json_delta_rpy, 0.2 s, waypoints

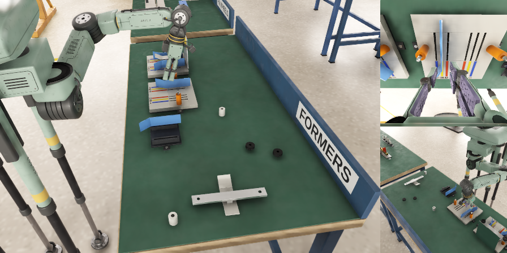R 602 258 91, -28 2 -96, -8 -100 0, 28. Base. Camera 478 -838 687, 14 77 -63, 98 -21 -4

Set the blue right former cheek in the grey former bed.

{"arm": {"position": {"x": -5.8, "y": -29.0, "z": 24.6}, "rotation": {"roll": -0.5, "pitch": -3.8, "yaw": 0.0}}, "base": {"forward": 0.0, "left": -0.2, "turn_left": 0.0}}
